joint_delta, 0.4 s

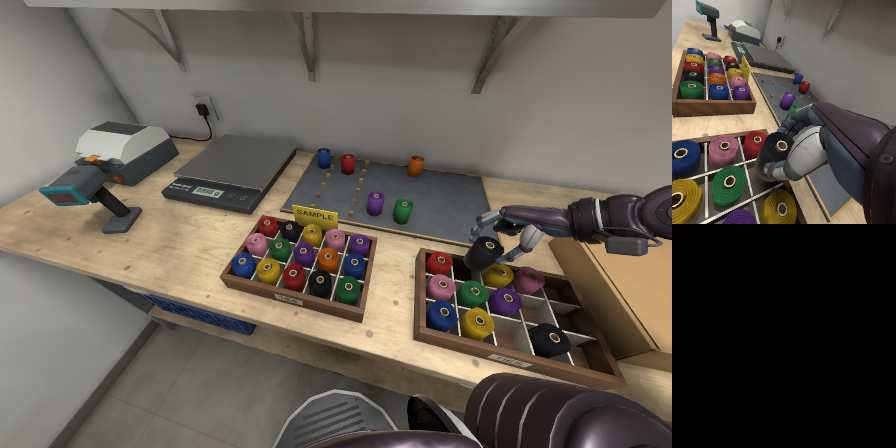R joints 107 120 -91 124 116 -65 -7, 291 -358 133, 3 36 -93, 96 25 12, 40, tips 13 11 105, 20 63 105, 5 64 105, -9 36 47, -18 35 43. Torso joints 639. Base. Camera 126 -25 460, 66 -18 -73, -27 -96 0

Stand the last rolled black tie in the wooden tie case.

R497501493500499505493485t501516497i499493499m500492498r500500500l500500500 B500500500
